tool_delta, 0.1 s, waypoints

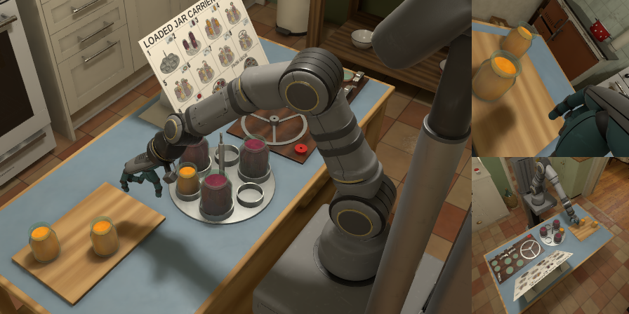R -207 905 845, 0 100 -1, -98 0 22, 42, tips 13 2 104, 13 76 106, 5 37 62. Base. Camera 1816, 0 69 73, 100 0 0

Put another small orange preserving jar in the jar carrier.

R561538500499500501501t500500500i500501500m500500500 B500501500
